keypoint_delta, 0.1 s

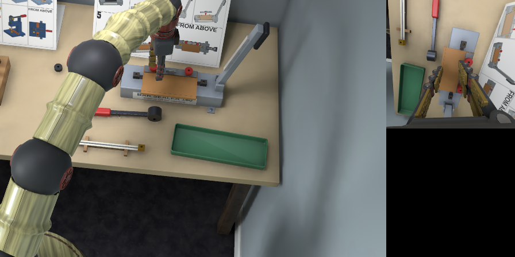R 64 1508 1060, -1 100 -1, -18 1 98, 38. Camera 1665, 10 86 49, 99 -11 0

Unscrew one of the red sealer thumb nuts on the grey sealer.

R495519540491501499510501501
